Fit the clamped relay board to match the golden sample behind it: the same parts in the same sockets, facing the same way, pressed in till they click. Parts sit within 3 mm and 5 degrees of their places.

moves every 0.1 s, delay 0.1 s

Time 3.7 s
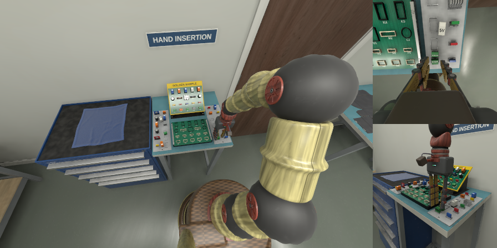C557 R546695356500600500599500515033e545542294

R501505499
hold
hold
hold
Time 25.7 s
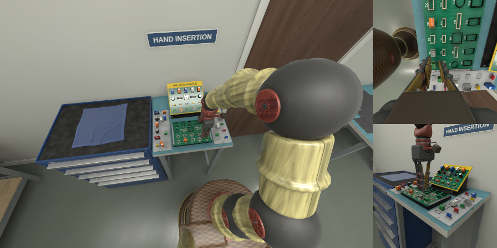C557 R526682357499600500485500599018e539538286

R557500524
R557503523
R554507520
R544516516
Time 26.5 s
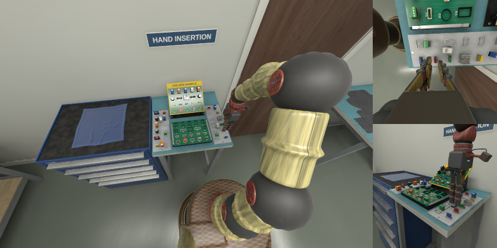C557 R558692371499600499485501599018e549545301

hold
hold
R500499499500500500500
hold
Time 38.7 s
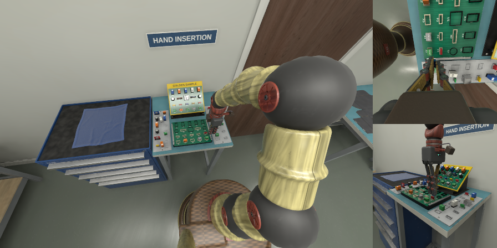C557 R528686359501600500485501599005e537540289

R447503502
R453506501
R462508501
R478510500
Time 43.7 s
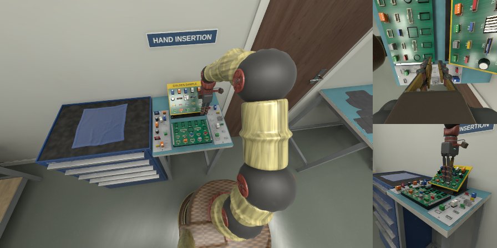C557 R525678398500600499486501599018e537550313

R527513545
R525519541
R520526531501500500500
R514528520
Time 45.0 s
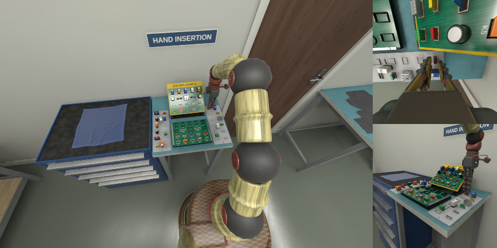C557 R537694419500600500485500599018e541566331

hold
hold
hold
R500498499
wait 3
R500502499
R499506499
R499510499
R500510499500499500482
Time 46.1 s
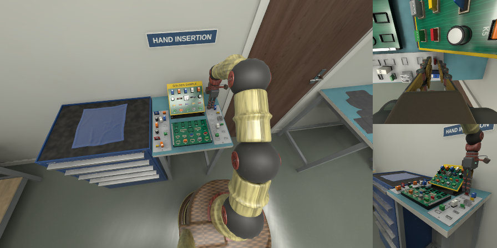C557 R536696419500600500485500599018e540567332

R501507499
R501503499500500500500
R501500499
hold
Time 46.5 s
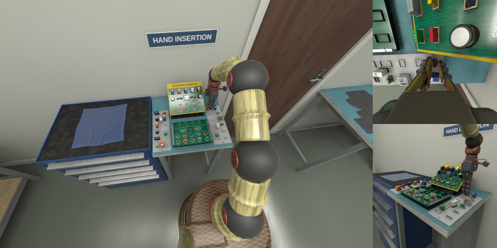C557 R536699419500600499485501599016e540569333

hold
hold
hold
hold
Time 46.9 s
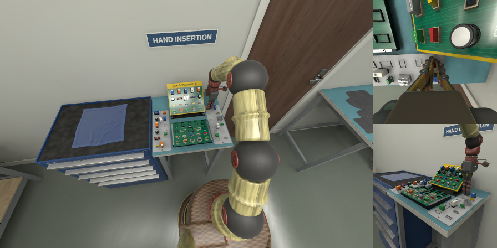C557 R536699419500600499485501599005e540569333

R501490499
R500481498
R498467495
R493460488
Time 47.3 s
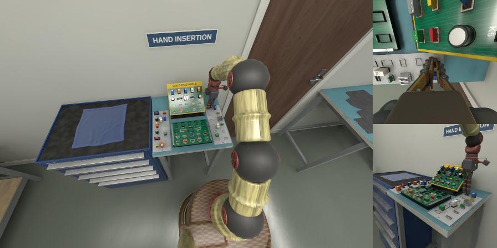C557 R536695419500600500485500599005e540565330

R485458478
R476464466
R469475457
R466482454
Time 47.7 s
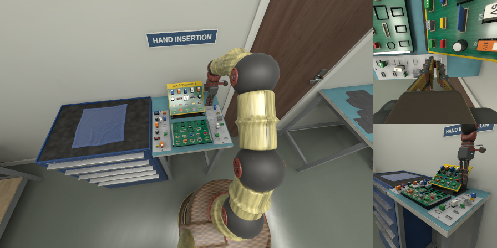C557 R529680409500600500485500599005e537553317

R465490452
R465494452
R466498451
R466499451
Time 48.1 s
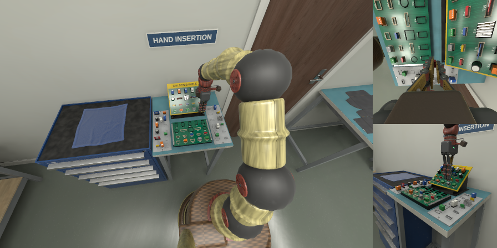C557 R516676391501600500485500599005e532546304

R466502451
R466506451
R466511453
R468517455
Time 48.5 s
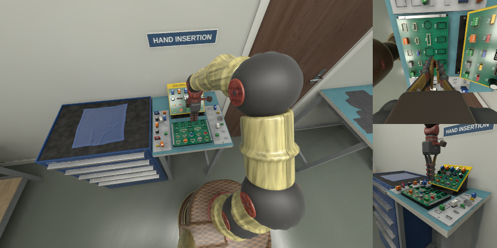C557 R502678372501600500485500599005e528542293

R475523464
R483527474
R492524487
R497517494
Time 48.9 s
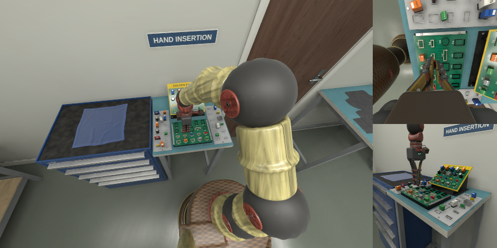C557 R493687359501600500485500599005e524543293

R500508498
hold
hold
hold
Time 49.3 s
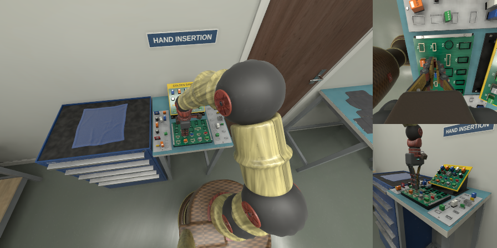C557 R492691358500600499485501599005e523544294

hold
hold
hold
hold
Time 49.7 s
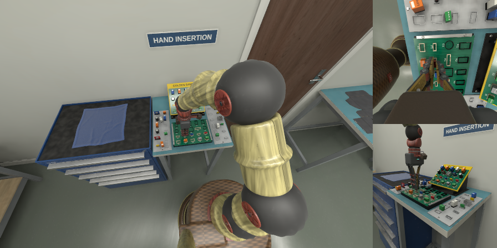C557 R492691358500600499485501599005e523544294

R502501499501500500500
R501504499
R501507499
R501509499
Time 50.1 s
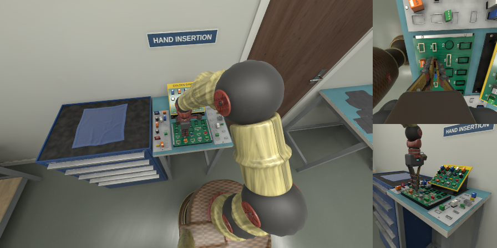C557 R492693358500600500485500599005e523545295

R501509499
R501509498
R501508498
hold
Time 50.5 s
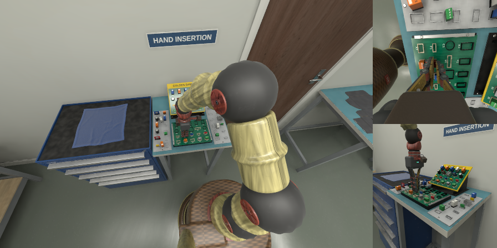C557 R492695359500600501485500599005e522546297

hold
R502502499500499500514
R502500499500499500507
R502499499500500500500
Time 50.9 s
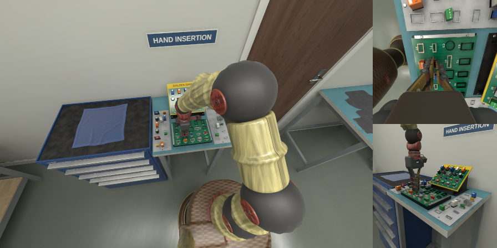C557 R492695359500600500484500599005e522546297

hold
hold
hold
hold
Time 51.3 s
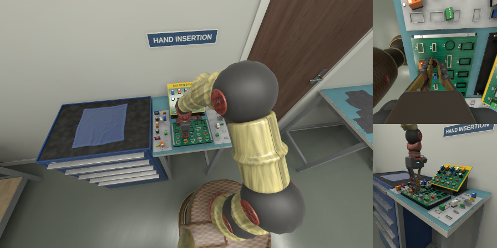C557 R493695358500600500485500599013e522546296

hold
hold
R501491499
R499484498500500500505
R490476495
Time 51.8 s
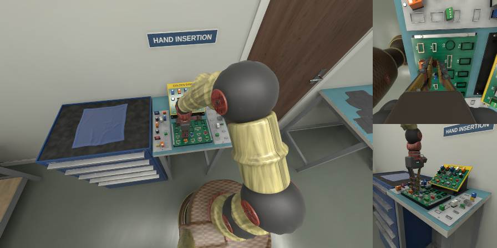C557 R493693358500600500485500599013e523545294

R480476490
R465481486
R455489482
R450496480
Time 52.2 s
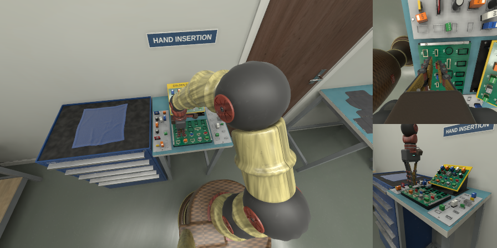C557 R482686354501600501485499599018e519542289

R450498480499500501500
R451500480
R452502480
R457507482
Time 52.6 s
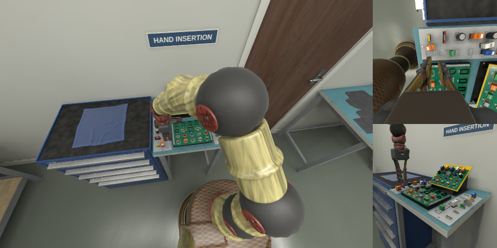C557 R462685346501600500485500599018e511544288

R466511485499500501500
R480513491
R492511496
R500506499
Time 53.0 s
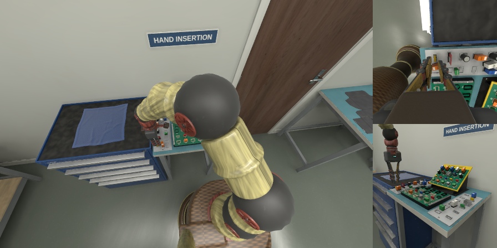C557 R451690341501600500485501599018e505548289

hold
hold
hold
hold
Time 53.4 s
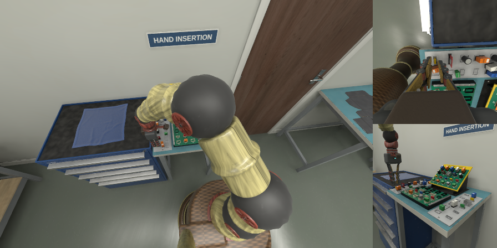C557 R450691341500600500485501599018e505548290

hold
hold
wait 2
R501504499
R501509499
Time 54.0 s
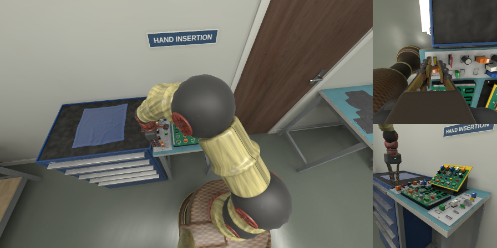C557 R450691341500600499485501599018e504548290

R502515499
R501515499501500501482
R501511499
R501505498
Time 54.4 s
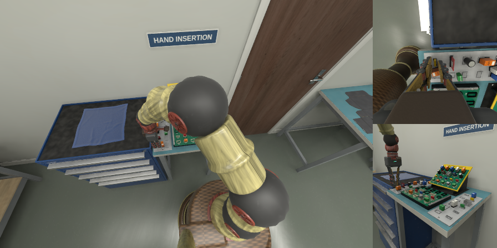C557 R450698341500600500485500599018e502551292

hold
hold
Re494501506
hold
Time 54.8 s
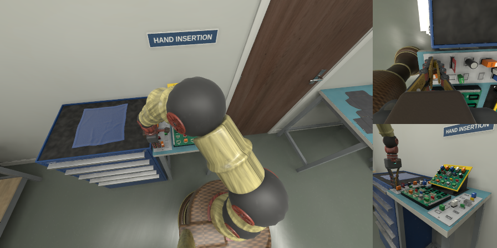C557 R450699341500600500485500599006e502551292

hold
hold
hold
R502492499
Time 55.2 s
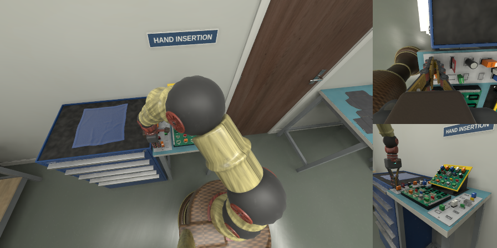C557 R450699341500600500485500599005e502551292

R502484500
R502471500
R505465501
R518467507
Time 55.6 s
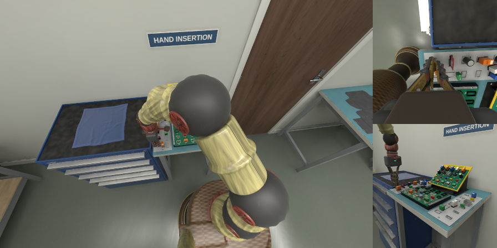C557 R451692341499600500485499599005e506546288

R533477514
R543487520
R545494522499500499500
R546500520
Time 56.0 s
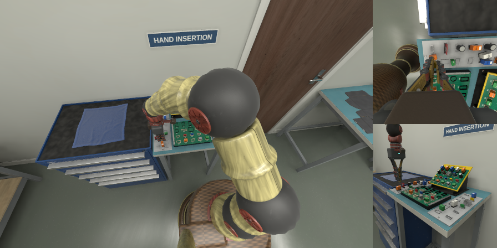C557 R463684348499600500485500599005e515543289

R544503519
R536509515
R527514511
R515516505
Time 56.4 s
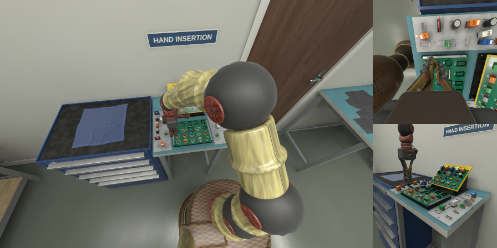C557 R478686355499600499485501599005e519544293

R506512502
R501506499
hold
hold
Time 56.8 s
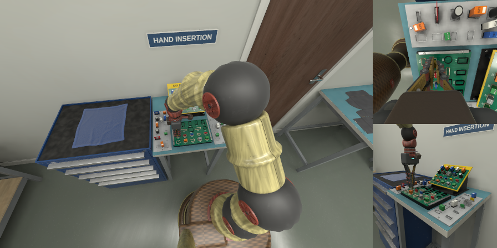C557 R481691356500600499485501599005e518545294

hold
R502499499
hold
hold
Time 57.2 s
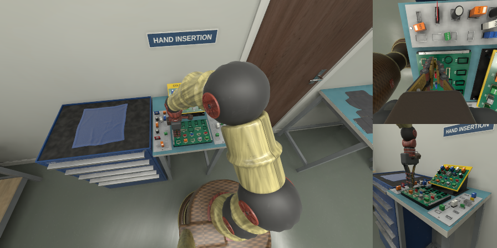C557 R481691356500600499485501599005e518545295

R501499499
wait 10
R502500499
R502502499501500500500
R502506499
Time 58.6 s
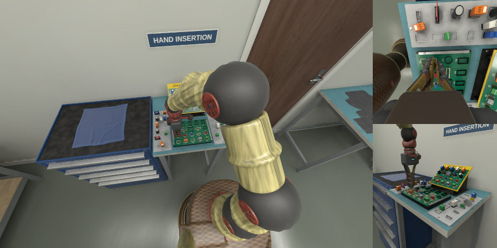C557 R481692356500600499485501599005e518546295

R501508499
R501509499
R502509498
hold
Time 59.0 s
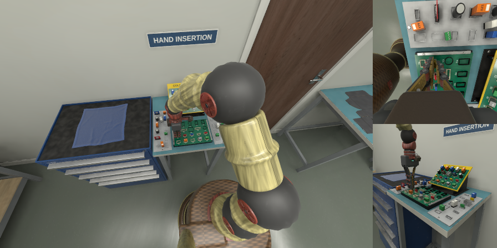C557 R481694357500600500485500599005e517547297

R502504498
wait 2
R502501498500500500514
R501499499500500500507
hold
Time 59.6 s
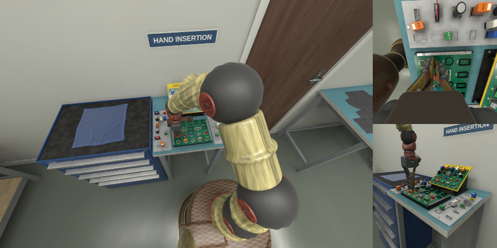C557 R481695357500600500485500599005e517547297

hold
hold
hold
R502497499
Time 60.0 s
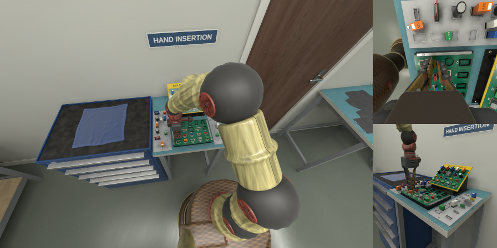C557 R481695356500600500485500599013e517547296

hold
hold
hold
R500491499
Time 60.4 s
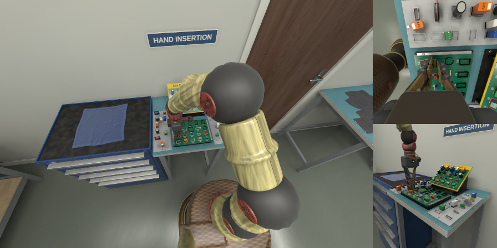C557 R481695356500600500485500599013e517547296

R499483500500500500527
R493474508500499500500
R486472517500498500500
R476477530499495500500
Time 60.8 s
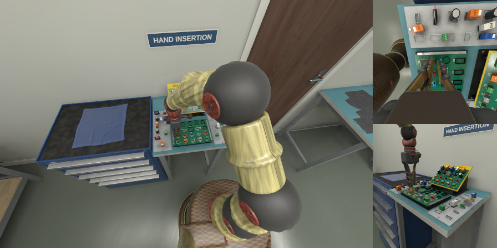C557 R478687360500600500483500599016e518545295

R469486538499493500500
R465494542499491500500
R464497542500490500500
R465499541501490501500
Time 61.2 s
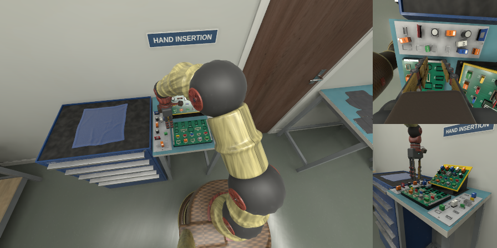C557 R464683376501600499472502596040e510551304

R467502539501491501500
R472508533501494501500
R479514525501496501500
R489515513
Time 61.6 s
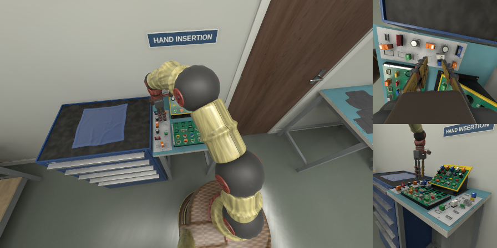C557 R452687389501600499463502593040e502562315

R497512504
R501505499
R502501498
hold
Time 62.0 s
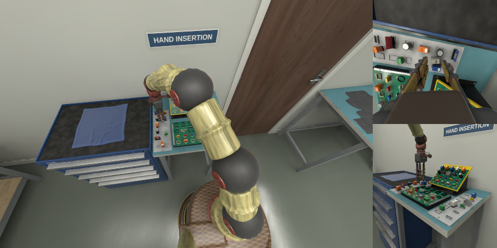C557 R451690391500600499463501593040e501564317

hold
hold
hold
hold
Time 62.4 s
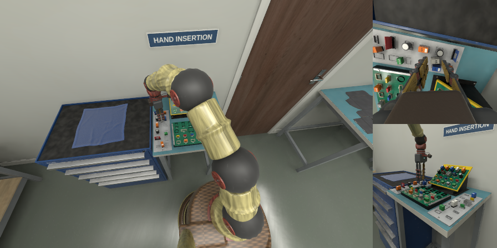C557 R451691391500600499463500593040e501564317

hold
R502503499
R501509499500499500500
R501514499
R500514500501499500477
